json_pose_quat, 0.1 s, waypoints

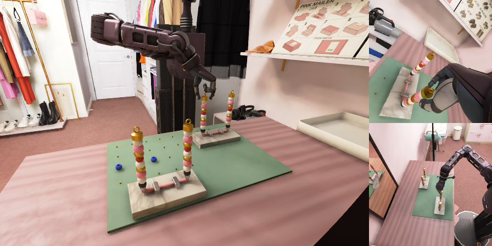R 454 -109 196, 0 0 -100, 38 92 0, 18, tips 13 18 104, 12 61 105, 6 37 63, -8 34 56, -18 33 50. Base. Camera 992 -435 370, -83 38 -41, 41 91 1
{"arm": {"position": [0.454, -0.109, 0.196], "rotation": [0.001, -0.194, -0.981, -0.002], "gripper": 0.018, "thumb": [0.013, 0.018, 0.104], "index": [0.012, 0.061, 0.105], "middle": [0.006, 0.037, 0.063], "ring": [-0.008, 0.034, 0.056], "little": [-0.018, 0.033, 0.050]}, "base": [0.000, 0.000, 0.000]}

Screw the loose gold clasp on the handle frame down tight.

{"arm": {"rotation": [0.000, -0.195, -0.981, -0.001], "gripper": 0.010, "thumb": [0.013, 0.024, 0.104], "index": [0.012, 0.055, 0.105], "middle": [0.006, 0.038, 0.063], "little": [-0.018, 0.033, 0.049]}}
